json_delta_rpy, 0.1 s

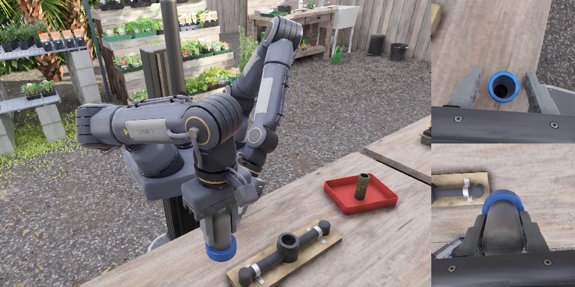R 604 -226 218, 0 0 -100, 3 -100 0, 40. L 425 -91 54, 12 -60 -79, -98 -19 0, 54. Base. Camera 939 -419 622, -75 44 -49, 53 85 -5

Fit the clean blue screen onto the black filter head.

{"right": {"grip": 0.23}, "left": {"position": {"x": 0.0, "y": -0.6, "z": -0.8}}}
